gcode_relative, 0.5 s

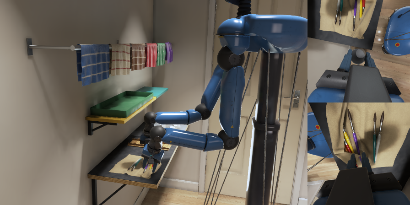R 494 15 824, 5 0 -100, 100 3 5, 20. L 429 226 856, 25 -32 -91, -96 2 -27, 41. Base. Camera 106 1441 1468, 24 -95 -22, -97 -25 2

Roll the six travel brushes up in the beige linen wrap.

T1 G91 G1 X2.1 Y38.7 Z-15.0 A0.1 B1.9 C-1.8 S17.0
